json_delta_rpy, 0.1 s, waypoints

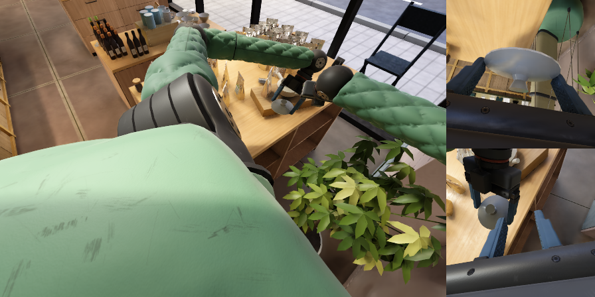R 559 530 312, 35 57 -75, 85 -53 0, 42. L 527 637 188, -59 -22 -77, 36 -93 0, 99. Camera 84 82 780, 16 56 -82, 96 -29 -1

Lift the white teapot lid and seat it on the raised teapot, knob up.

{"right": {"position": {"x": -2.1, "y": -1.5, "z": -3.2}, "rotation": {"roll": 0.0, "pitch": 0.0, "yaw": 0.5}}, "left": {"position": {"x": 39.9, "y": -31.3, "z": 45.5}, "rotation": {"roll": -0.2, "pitch": 0.1, "yaw": 12.9}, "grip": 0.81}}
